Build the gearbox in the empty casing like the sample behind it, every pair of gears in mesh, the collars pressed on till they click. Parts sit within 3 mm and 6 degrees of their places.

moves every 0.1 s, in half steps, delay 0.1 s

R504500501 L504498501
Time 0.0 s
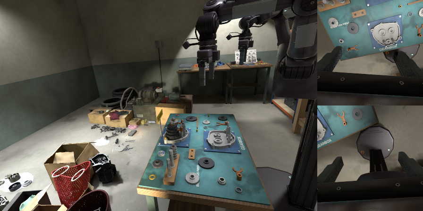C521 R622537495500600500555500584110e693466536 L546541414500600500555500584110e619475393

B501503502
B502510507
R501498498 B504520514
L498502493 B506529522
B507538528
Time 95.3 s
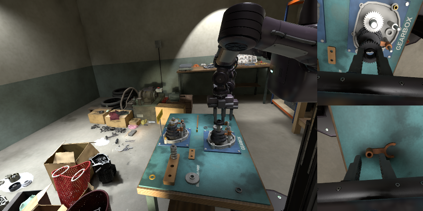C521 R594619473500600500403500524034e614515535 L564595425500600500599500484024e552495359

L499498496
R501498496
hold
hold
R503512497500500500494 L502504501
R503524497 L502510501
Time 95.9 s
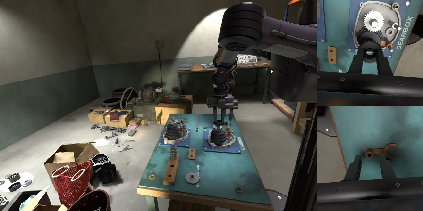C521 R593619473500600500403500524034e613515534 L564595425500600500599500484024e552495359

R503524497 L500514500
R501518498 L501514498
R503514499 L503518499
R503510499 L503522499
L503524499
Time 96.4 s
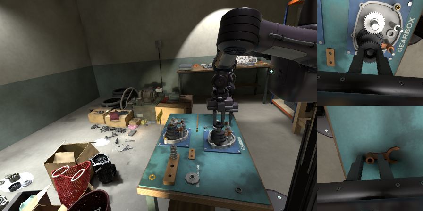C521 R594625473500600500403500525028e612518534 L564600425500600500599500484024e551499360

L503522497
L501516498
L501510498
hold
hold
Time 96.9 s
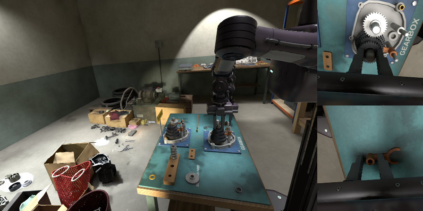C521 R594625472500600500403500524028e612518534 L564605425500600500599500484024e550501361

hold
R501498498500500500480 L503500499499500502515
hold
hold
hold
hold
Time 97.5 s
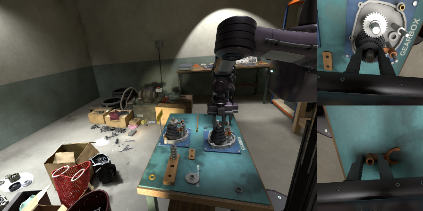C521 R594625472500600500403500524021e612518534 L564605425500600500599500484039e550501362

L501498496
hold
hold
R501492496 L501490498
R500480494 L501472498
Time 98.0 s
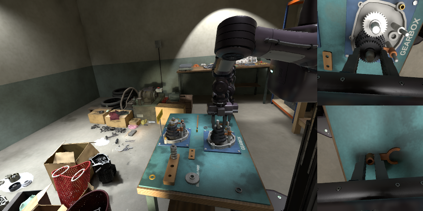C521 R594625472500600500403500525016e612518534 L564605425500600500599500484039e550501361

R497462484 L501446498500502500500
R493446470 L497422495500506500500e514452477
R486436453500498500500 L475424486500510500500e517452468
R478426438 L440446470500510500500e514470456
R473424426502498501500 L416478460501510498500e508490454
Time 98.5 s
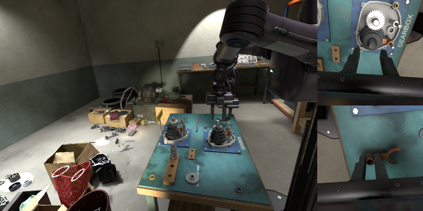C521 R591612465500600500403500524016e605510528 L560588424499600500598501479039e554491354

R471428419500496500500e441450435 L405508457501510498500e503504463
R471436415e447436422 L405526457500510500500
R469442412500498500500e451444419 L410532458499510502500
R473464420500498500500e456474423 L412534459499510502500
R480494433e463498440 L410536460499510502500
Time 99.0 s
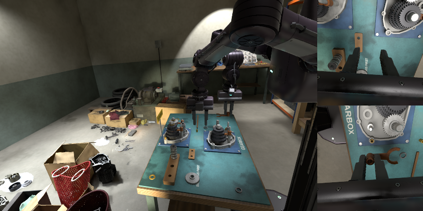C521 R582594442500600501402500521016e590497507 L533593412500600500595500470039e554494347

R485508455498498499500 L409536462502510501500
L407532462501510503500e488534505
L417524465499510502500e488534511
R503500503499500502500 L434514470499510502500e491526516
L458504480499508502500
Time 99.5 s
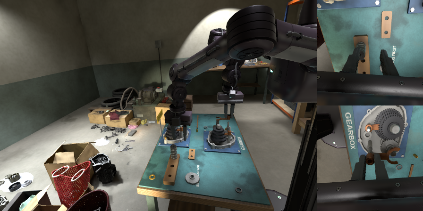C521 R580595434500600500402500520016e587498502 L508601401500600500592500461039e551501348

L483500493
L498498499
hold
hold
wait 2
R503500503 L503498503
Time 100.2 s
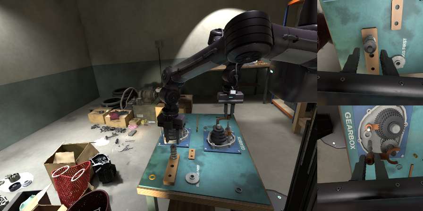C521 R580595434500600500402500520016e587498502 L504602399500600500591500459039e551501348

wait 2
L504498501
hold
L504500501
R503510499 L502516501
R503524499 L502532501
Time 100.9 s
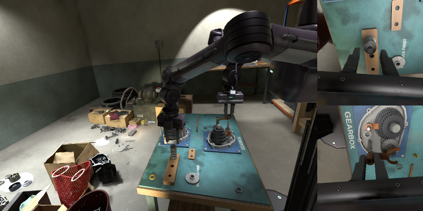C521 R580596434500600500402500520016e586499502 L504602400500600500591500459039e551502349

R502524501 L503536499e492536506
R504516501 L502530501e493536502
R504516501 L504522499e496520507
R504522501 L503514499e497510510
R502524501 Le498508508
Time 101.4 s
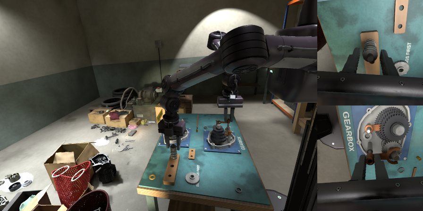C521 R580602434500600500402500520016e585503501 L504611399500600500591500459039e549508349

R502522501
R502516501
R502510501
hold
L504498501
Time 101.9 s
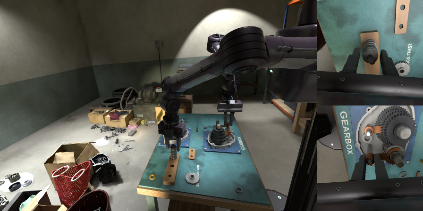C521 R580607434500600500402500520016e584505500 L504611399500600500591500459039e549508349

hold
hold
R502500501500500500510 L502498501500500500479
hold
hold
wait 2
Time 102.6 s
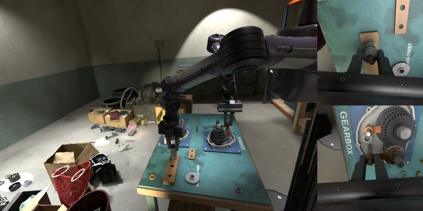C521 R580607434500600500402500520024e584505500 L504611400500600500591500459027e549508349

hold
R504490501 L504494499
R504474501 L504486499
R496454505 L502470501
R486438510500496500500 L502454501
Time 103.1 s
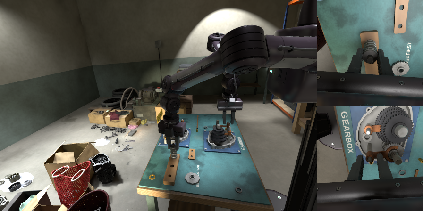C521 R579601435500600500402500520026e585502501 L504609399500600500591500459027e550507348

R469446526500494500500 L518442508
R444478543500494500500e522480530 L549442518
R431510551500494500500e514498523 L571448527
R429532551500494500500e504514514 L583456531
R432544549500494500500e498522508 L588460533
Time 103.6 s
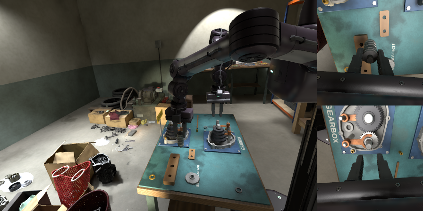C521 R564598445500600500401500515026e590499508 L518595405499600500591501459027e552500343

R435550546499494502500 L590464533
R439556545501494503500 L592464534e504480506
R444562543501496503500 L594468535e507466517
R453558535499496502500 L594470535e507464523
R464552526500494500500 L596472535e503480524
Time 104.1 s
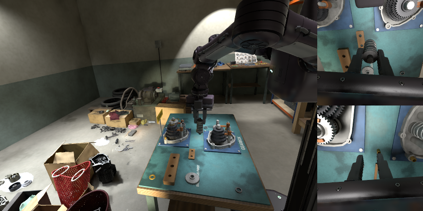C521 R547614457500600500400500510026e587507507 L543586414499600500591501459027e555492345

R480536517 L594474535e505474531
R494514504499498502500 L595478533e510464541
L596484533e506474546
R503498499 L598490536e499492550
L588506533e495504555
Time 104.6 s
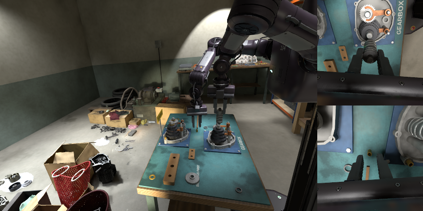C521 R544619459500600500400500507026e586510506 L569581424499600500591501459027e556485356

L573530528e492516558
L551550518e488528549
L525562508e486536536
L506564500e486538523
L501558498e489536515
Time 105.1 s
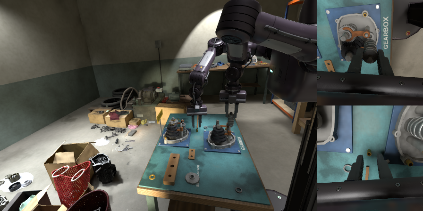C521 R544619459500600500400500507026e586510506 L580595428500600500591500459027e553493368

L501546496e492530512
L503534499e493524508
L503520499e496514505
hold
hold
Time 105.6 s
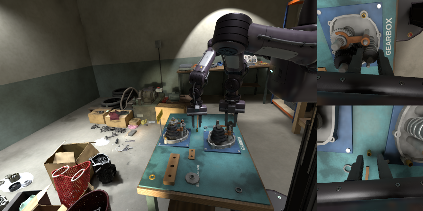C521 R544619459500600500400500507026e586510506 L580604428500600500591500459027e551498371

hold
hold
hold
R503498497 L501498498
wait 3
R503514499502500501495 L503504499
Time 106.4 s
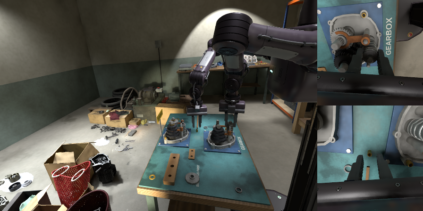C521 R544619459500600500400500507026e586510506 L579604428500600500591500459027e551498370

R503526499 L503512499
R503526499500500500500 L500514500
R503516499 L500512500
R503508499 L503512499
L503510499
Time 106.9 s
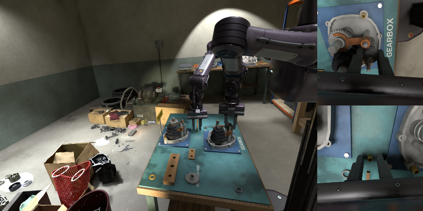C521 R544624459500600500400500507021e585513505 L579608428500600500591500459027e551501371

L503508499
L501504498
hold
L503498499
hold
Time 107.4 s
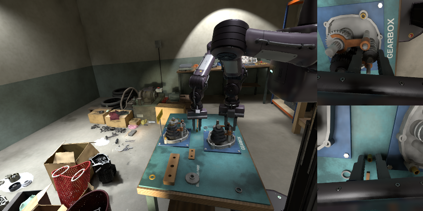C521 R544624459500600500400500507021e585513505 L579609428500600500591500459027e551502372

hold
R502498501500500500479 L503500499500500500510
hold
R503498499
hold
hold
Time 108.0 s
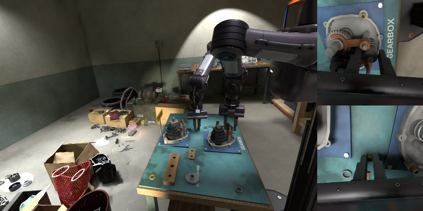C521 R544624459500600500400500507009e585513505 L579610428500600500591500459037e551502372

hold
L501490498
L501472498
L499450496
L494432492500498500500e510456470
